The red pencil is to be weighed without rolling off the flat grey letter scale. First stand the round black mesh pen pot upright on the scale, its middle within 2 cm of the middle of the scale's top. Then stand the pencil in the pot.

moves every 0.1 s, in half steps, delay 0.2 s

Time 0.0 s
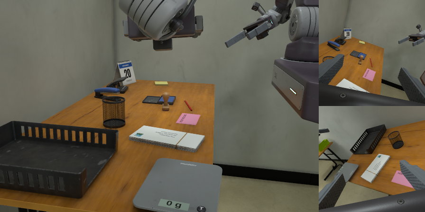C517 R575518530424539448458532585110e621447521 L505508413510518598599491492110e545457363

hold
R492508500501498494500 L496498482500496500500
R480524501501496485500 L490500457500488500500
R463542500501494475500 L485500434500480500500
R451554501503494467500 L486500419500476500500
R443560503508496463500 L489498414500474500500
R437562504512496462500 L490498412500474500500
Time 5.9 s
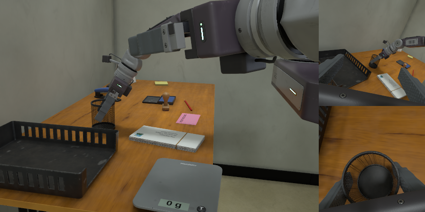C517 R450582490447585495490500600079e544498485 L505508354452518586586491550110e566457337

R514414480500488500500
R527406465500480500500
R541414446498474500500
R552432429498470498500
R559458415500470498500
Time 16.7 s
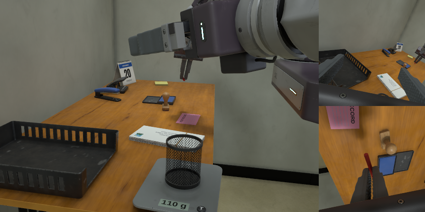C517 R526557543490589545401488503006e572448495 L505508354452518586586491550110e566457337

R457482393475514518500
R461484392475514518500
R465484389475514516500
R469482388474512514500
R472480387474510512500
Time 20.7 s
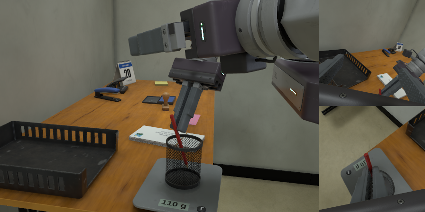C517 R511557393467585458421500561006e571454446 L505508354452518586586491550110e566456337

hold
hold
R502498502500500500524
hold
hold
hold
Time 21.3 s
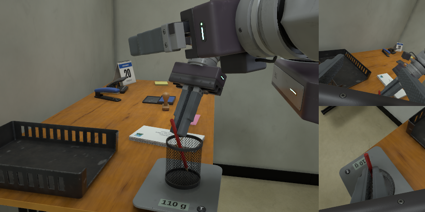C517 R511559393467585458421500561006e570455446 L505508354452518586586491550110e566456337

hold
hold
R506490507
R512472516
R520452526498500500540
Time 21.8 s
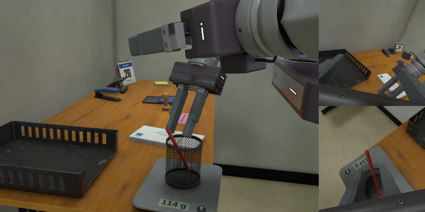C517 R511559393467585458421500561030e570455446 L505508354452518586586491550110e566457337

R526436535500500500540
R529430539500500500540
R529432539500500500540
R526442533500500500539
R520456526
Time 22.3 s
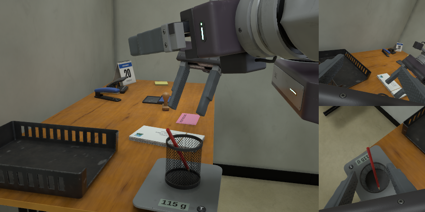C517 R515548399467584457421500561060e578444453 L505508354452518586586491550110e566457337

R512472516
R506488507
hold
hold
hold
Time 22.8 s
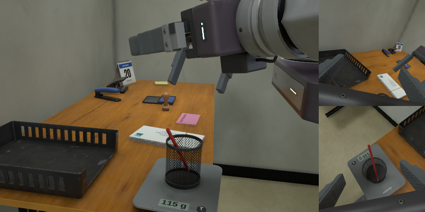C517 R520536405467584457421500561110e586438459 L505508354452518586586491550110e566457337

hold
hold
hold
hold
hold
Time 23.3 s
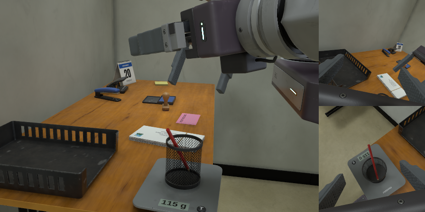C517 R520536405467584457421500561110e586438459 L505508354452518586586491550110e566457337

hold
hold
hold
hold
hold
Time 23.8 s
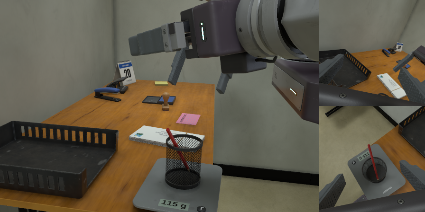C517 R520536405467584457421500561110e586438459 L505508354452518586586491550110e566457337

done
